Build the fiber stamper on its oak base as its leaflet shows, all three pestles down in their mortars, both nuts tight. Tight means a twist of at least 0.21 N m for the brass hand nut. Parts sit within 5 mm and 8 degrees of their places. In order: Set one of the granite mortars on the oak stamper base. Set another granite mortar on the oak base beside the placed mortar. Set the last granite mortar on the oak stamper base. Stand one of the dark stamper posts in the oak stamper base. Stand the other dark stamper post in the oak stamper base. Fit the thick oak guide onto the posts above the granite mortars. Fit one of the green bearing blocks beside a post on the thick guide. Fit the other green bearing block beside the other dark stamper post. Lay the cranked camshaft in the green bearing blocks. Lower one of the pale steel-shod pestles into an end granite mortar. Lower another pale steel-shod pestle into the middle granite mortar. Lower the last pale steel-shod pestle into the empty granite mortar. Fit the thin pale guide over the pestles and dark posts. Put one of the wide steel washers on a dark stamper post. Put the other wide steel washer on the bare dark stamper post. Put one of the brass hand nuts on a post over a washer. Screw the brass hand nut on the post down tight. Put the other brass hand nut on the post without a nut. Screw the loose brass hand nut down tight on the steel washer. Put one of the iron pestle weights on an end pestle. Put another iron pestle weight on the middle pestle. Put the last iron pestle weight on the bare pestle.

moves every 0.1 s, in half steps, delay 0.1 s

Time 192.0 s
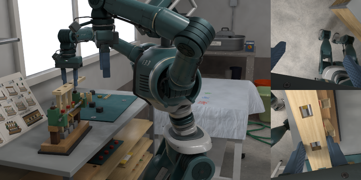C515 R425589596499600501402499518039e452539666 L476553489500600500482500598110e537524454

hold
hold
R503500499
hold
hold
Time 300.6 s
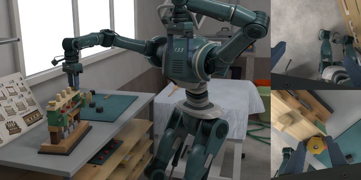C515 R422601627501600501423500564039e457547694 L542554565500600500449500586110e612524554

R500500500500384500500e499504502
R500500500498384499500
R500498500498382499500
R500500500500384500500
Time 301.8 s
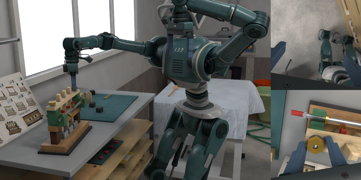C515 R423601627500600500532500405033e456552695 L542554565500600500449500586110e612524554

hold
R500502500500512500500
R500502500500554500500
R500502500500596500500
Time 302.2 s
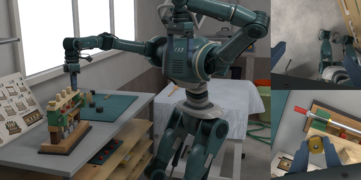C515 R423601627500600500538500408027e456552695 L543554565500600500449500586110e612524554

R500502500500612500500
R500502500501616498500
R500502500501618498500e504486493
R500502500503616499500
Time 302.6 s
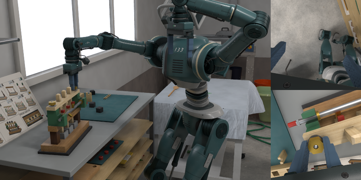C515 R422601627499600499452499412027e456550695 L542554565500600500449500586110e612524554

R500502500503616499500
R500502500501616498500
R502502501501616498500
R502502501501618498500
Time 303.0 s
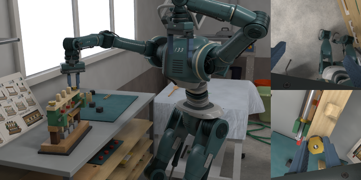C515 R422601627499600500405499469027e457549694 L542554565500600500449500586110e612524554

R502502501501616498500
R500502500501616498500
R502502501500616496500
R502502501499616497500e504488497
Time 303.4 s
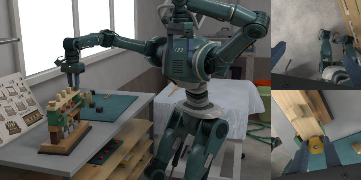C515 R422601627499600500415499553027e457548694 L542554565500600500449500586110e612524554

R502502501501618498500
R503502499501618498500
R500502500499616497500
R500502500499616497500
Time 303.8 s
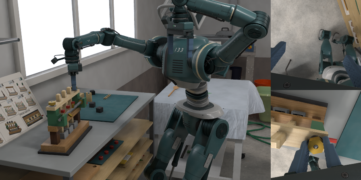C515 R422601627499600500496500600027e458545694 L542554565500600500449500586110e612524554

R503502499499618497500
R503502499499618497500e506484497
R503502499499616497500
R500502500501616498500
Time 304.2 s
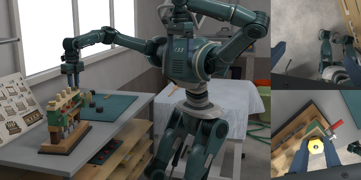C515 R422601627500600500567500575027e459543693 L542553565500600500449500586110e612524554

R500502500501616498500
R500502500501606498500
R503502499501566498500
hold
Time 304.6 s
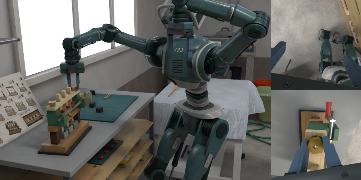C515 R422601627500600500600500495027e460540692 L543553565500600500449500586110e612524554

hold
R500502500499500497514
R500502500499500497512
hold
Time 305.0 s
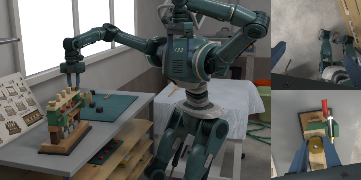C515 R422601627499600499600500491027e460540692 L542554565500600500449500586110e612524554

hold
R500498500
R500498500500474500500
R500500500500432500500
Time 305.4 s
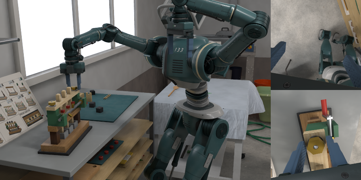C515 R423602627501600499600499491039e460540692 L542554565500600500449500586110e612524554

R500500500500404500500
R498500499499396502500
R500500500499394502500
R500500500500394500500
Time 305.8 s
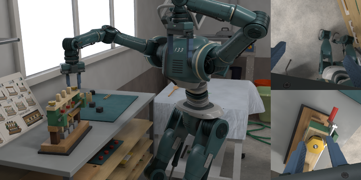C515 R422601627500600500586500551039e459542693 L542554565500600500449500586110e612524554

R500500500500396500500
R500500500500396500500
R500500500498394499500e499504502
R497500501498394499500
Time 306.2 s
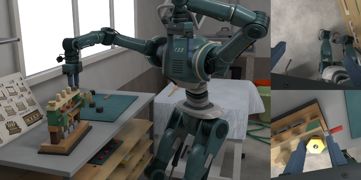C515 R423602627501600500525499597039e458545693 L542554565500600500449500586110e612524554

R500500500499394502500
R500500500499396502500
R500500500500396500500
R500500500500396500500
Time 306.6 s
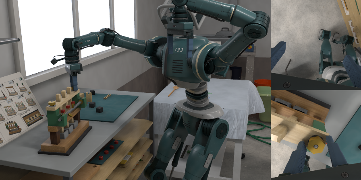C515 R422601627500600500449500586039e458546694 L542554565500600500449500586110e612524554

R500500500500394500500
R500500500500394500478
R500502500498422499500
R500500500498464499500
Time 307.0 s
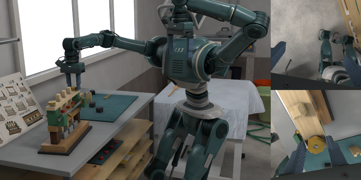C515 R422601627500600501403500525039e457549694 L542554565500600500449500586110e612524554

R500500500500492500500
hold
R500500500500522500500
R500500500500556500500
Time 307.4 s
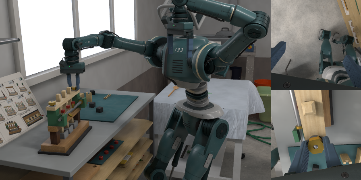C515 R423602627500600500401500511027e457549694 L542553565500600500449500586110e612524554

R500500500500578500500e504486497
R500500500502584501500
R498500499503584499500
R498500499503586499500
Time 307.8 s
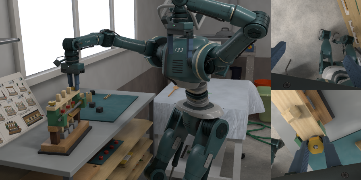C515 R423602627500600500421500562027e457547694 L542553565500600500449500586110e612524554

R500498500503586499500
R500498500503584499500
R500498500503586499500
R500498500503586499500
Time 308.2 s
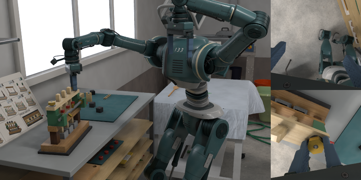C515 R422602627501600500472501596027e458546694 L542554565500600500449500586110e612524554

R500498500503564499500
R500498500503532499500
hold
hold
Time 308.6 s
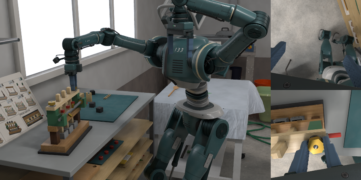C515 R422602627500600500507500600027e458545694 L542553565500600500449500586110e612524554

R500498500500524500500
R500498500500546500500
R500498500501554498500
R500498500501552498500
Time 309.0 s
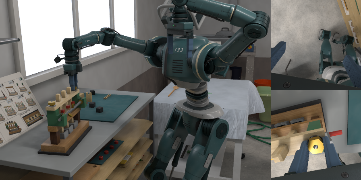C515 R422602627500600499522500598027e458545694 L542554565500600500449500586110e612524554

R500498500500538500500
hold
hold
R500500500500506500512
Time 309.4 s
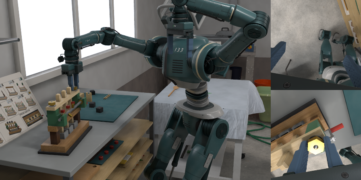C515 R422602627501600499543500590029e458544694 L542554565500600500449500586110e612524554

hold
hold
R500500500
R500496500
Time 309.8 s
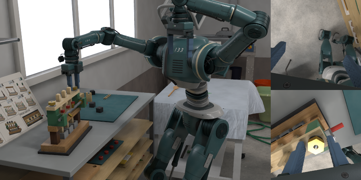C515 R422602627501600499545500589041e458544694 L542554565500600500449500586110e612524554

R500476500
R500456500
R502450501
R500456500
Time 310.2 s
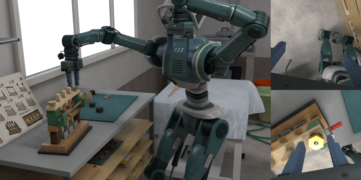C515 R422597627501600499546500589041e459543693 L542554565500600500449500586110e612524554

R500474500
hold
hold
hold
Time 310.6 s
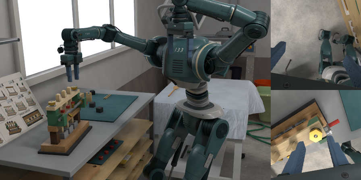C515 R422591627501600499546500589041e460540693 L542554565500600500449500586110e612524554

B499499496
B497496484
B494493467
B491489451
B488486440
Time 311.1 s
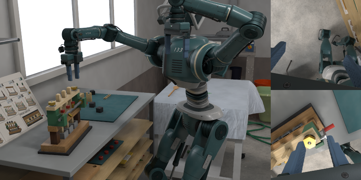C515 R421591636501600500550500587041e462540700 L538554568500600500453500588110e607524554

B487485435
B487486436
B488487441
B490489451
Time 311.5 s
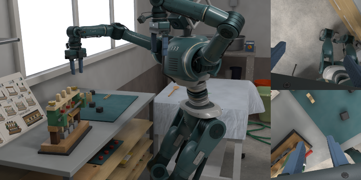C515 R420591677500600499567500574041e475540734 L520553586500600500473500596110e582524558

B493492465
B497496483
hold
hold
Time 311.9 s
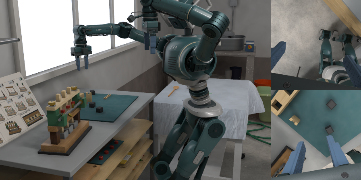C515 R422591694500600499573501568041e480540743 L514553595500600499482501598110e575524560

hold
hold
R500512528500504500508
R499524555500506500500
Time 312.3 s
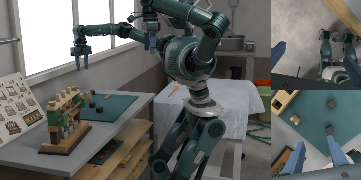C515 R422591694500600499573500568042e480540744 L514554594500600500481500598110e575524560

R497532579500508500500
R497536590500510500500
R498540598500512500500
R498540598500512500500
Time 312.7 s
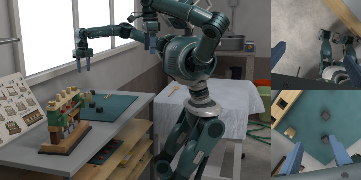C515 R422598712500600499578500563049e482543760 L514554594500600500481500598110e575524560

R498540598500510500500
R498540598500510500500
R498542598502512501500
R499542596502512501500
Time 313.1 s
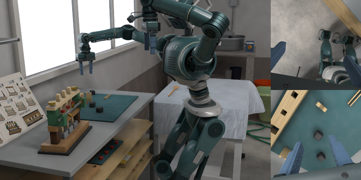C515 R421607733500600499583501556049e487548773 L514554594500600500481500598110e575524560

R497540595500512500500e520516541
R496540597500510500500
R498540598500510500500
R499540596500512500500
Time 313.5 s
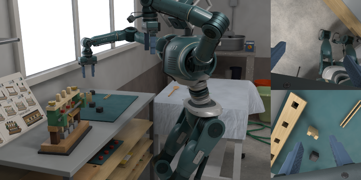C515 R421615751500600500587501550049e490551780 L514554594500600500481500598110e575524560

R499542596500512500500
R497542595503512499500
R497552588503510499500
R497560574500508500500
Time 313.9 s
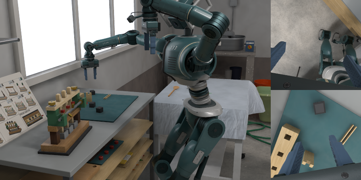C515 R420624772500600500591500542049e494557786 L514553594500600500481500598110e575524560

R499560547500506500500
R500552521
R500532504
hold
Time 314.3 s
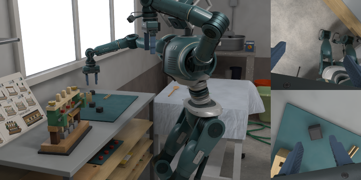C515 R420636783500600500592500538049e493563787 L514553594500600500481500598110e575524560

hold
hold
hold
R499520497
R499542497
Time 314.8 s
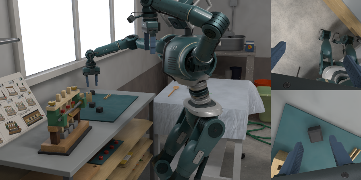C515 R420638783500600500592500538049e493564787 L514554594500600500481500598110e575524560

R499552497
R499548497501500503500
R501536498
R500524500
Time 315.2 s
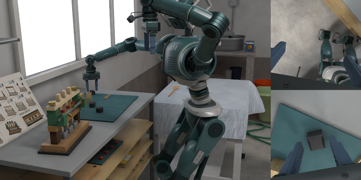C515 R420648782499600500592500538049e492569785 L514554594500600500481500598110e575524560

hold
R500504500
hold
R502500501500500500469
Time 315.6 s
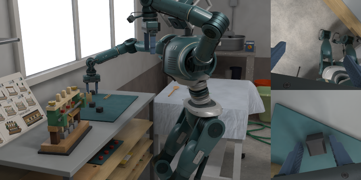C515 R420651782499600500592501538049e491570785 L514554594500600500481500598110e575524560

hold
hold
hold
hold
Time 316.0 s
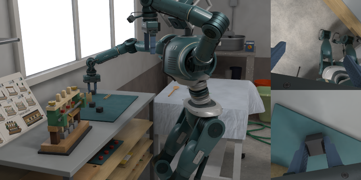C515 R420651783499600500592501538029e491570785 L514554594500600500481500598110e575524560

hold
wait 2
R499470493500498500500
R502442480500496500500e507466508
R509432452500490500500e509454508
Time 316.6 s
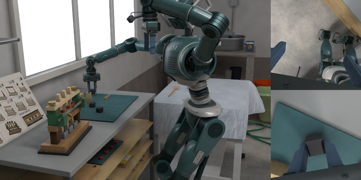C515 R420645781499600500592501539029e492566786 L514553594500600500481500598110e575524560

R514438425501482498500
R516446410501478498500
R516450403498478499500
R518454400498478499500
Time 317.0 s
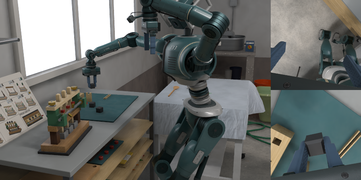C515 R423634765499600501586500551029e493560786 L514554594500600500481500598110e575524560

R519456401500476500500
R518456402500476500500
R517454401500478500500
R517454401498478499500e480470461
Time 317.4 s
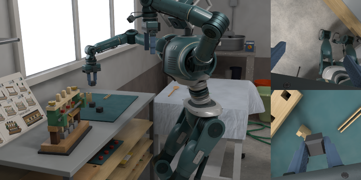C515 R427623741499600501575500566029e490553781 L514554594500600500481500598110e575524560

R518456402498476499500e479468456
R517456404500476500500
R517454401500478500500
R517454401500478500500
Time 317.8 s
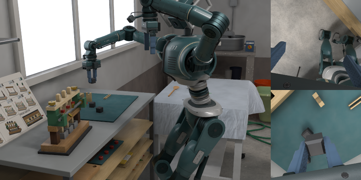C515 R431613720499600501562500578029e486547771 L514553594500600500481500598110e575524560

R518456402500478500500
R518456402500476500500
R516456403500476500500
R517456404500478500500
